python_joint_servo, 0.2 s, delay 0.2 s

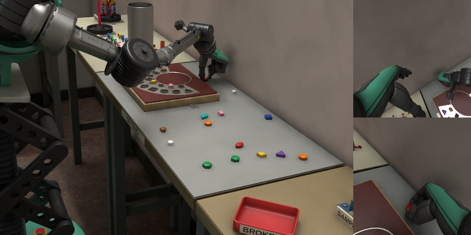R joints 67 8 -55 59 47 -55 20, 661 43 16, -6 21 -98, 92 39 3, 11, tips 15 28 125, 15 64 127, 6 43 74, -10 41 66, -22 40 59. L joints 103 29 -56 86 60 -103 45, 587 119 371, 0 0 -100, -100 0 0, 96, tips 15 12 123, 21 -106 124, 4 -106 125, -13 -107 122, -28 -104 102. Torso joints 218. Base. Camera -35 -1288 563, 37 83 -42, 92 -39 3
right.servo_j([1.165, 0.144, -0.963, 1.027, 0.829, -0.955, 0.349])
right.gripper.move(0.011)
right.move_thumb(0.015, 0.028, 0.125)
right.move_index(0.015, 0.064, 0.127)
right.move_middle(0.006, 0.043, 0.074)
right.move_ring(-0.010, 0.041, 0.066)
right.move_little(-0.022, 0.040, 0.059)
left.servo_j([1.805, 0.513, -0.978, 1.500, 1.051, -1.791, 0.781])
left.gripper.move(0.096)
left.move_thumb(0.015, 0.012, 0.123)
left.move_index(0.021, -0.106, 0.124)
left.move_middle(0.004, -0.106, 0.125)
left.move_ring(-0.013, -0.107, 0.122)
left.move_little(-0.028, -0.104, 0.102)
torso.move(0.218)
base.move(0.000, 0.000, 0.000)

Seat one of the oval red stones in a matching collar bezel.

right.servo_j([1.170, 0.146, -0.961, 1.035, 0.829, -0.966, 0.354])
right.gripper.move(0.000)
right.move_thumb(0.016, 0.032, 0.123)
right.move_index(0.016, 0.058, 0.124)
right.move_middle(0.006, 0.043, 0.071)
right.move_ring(-0.010, 0.041, 0.063)
right.move_little(-0.021, 0.040, 0.057)
